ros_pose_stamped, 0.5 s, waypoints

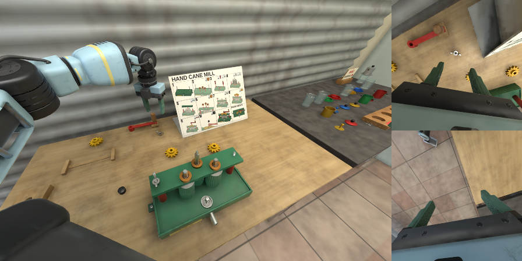R 490 -349 308, -1 -1 -100, 86 51 -1, 110. L 638 348 156, 1 0 -100, 5 -100 0, 60. Base. Head 17 41. Camera 209 25 475, 72 22 -66, 29 -96 0
right_pose: {position: {x: 0.4905, y: -0.3488, z: 0.3080}, orientation: {x: -0.496, y: -0.869, z: 0.005, w: 0.003}}
right_gripper: {position: 0.1100}
left_pose: {position: {x: 0.6382, y: 0.3484, z: 0.1555}, orientation: {x: 1.000, y: 0.026, z: 0.003, w: 0.001}}
left_gripper: {position: 0.0601}
base: {forward: 0.0000, left: 0.0000, turn_left: 0.000}
head: {pan: 0.299, tilt: 0.719}

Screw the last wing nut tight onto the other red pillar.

left_pose: {position: {x: 0.6401, y: 0.3522, z: 0.0213}, orientation: {x: 1.000, y: 0.031, z: 0.002, w: 0.001}}
base: {forward: -0.0002, left: 0.0001, turn_left: 0.000}
